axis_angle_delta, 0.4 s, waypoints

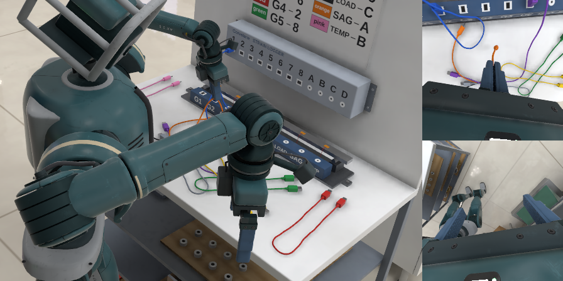R 312 -366 412, 0 0 -100, 0 -100 0, 110. L 342 466 171, 22 11 -97, 41 -91 0, 2. Base. Camera 171 -1109 1090, 9 82 -56, 100 -5 8

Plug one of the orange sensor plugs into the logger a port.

right position: 0.0 0.0 0.0
left position: 7.0 -2.2 -2.9; rotation: 0.04 -0.22 -0.97 28.8; gripper: 0.0
base: 0.0 0.0 0.0
